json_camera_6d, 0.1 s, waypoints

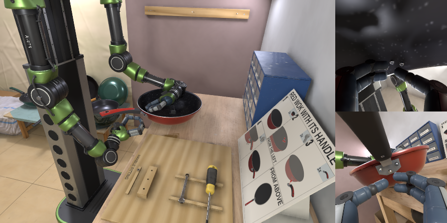R -123 36 994, 80 -53 28, 59 60 -54, 8, tips 0 -13 129, 12 12 131, -12 12 130. L -95 0 998, -81 51 -29, 38 7 -92, 10, tips 0 14 129, 12 -13 130, -12 -13 130. Base. Camera 1439, 2 -87 -49
{"right": {"position": [-0.123, 0.036, 0.994], "rotation": [-0.121, -0.600, -0.791, 0.592, 0.596, -0.542], "gripper": 0.008, "thumb": [0.000, -0.013, 0.129], "index": [0.012, 0.012, 0.131], "middle": [-0.012, 0.012, 0.130]}, "left": {"position": [-0.095, 0.000, 0.998], "rotation": [0.450, 0.857, 0.249, 0.377, 0.070, -0.924], "gripper": 0.010, "thumb": [0.000, 0.014, 0.129], "index": [0.012, -0.013, 0.130], "middle": [-0.012, -0.013, 0.130]}, "base": [0.000, 0.000, 0.000]}

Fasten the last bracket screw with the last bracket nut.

{"right": {"position": [-0.132, 0.045, 0.991], "rotation": [-0.127, -0.609, -0.783, 0.584, 0.592, -0.556], "gripper": 0.008, "thumb": [0.000, -0.014, 0.130], "index": [0.012, 0.013, 0.130], "middle": [-0.012, 0.011, 0.130]}, "left": {"position": [-0.083, -0.012, 0.995], "rotation": [0.176, 0.718, 0.674, 0.608, 0.459, -0.648], "gripper": 0.010, "thumb": [0.000, 0.014, 0.129], "index": [0.012, -0.014, 0.130], "middle": [-0.012, -0.013, 0.130]}, "base": [0.000, 0.000, 0.000]}
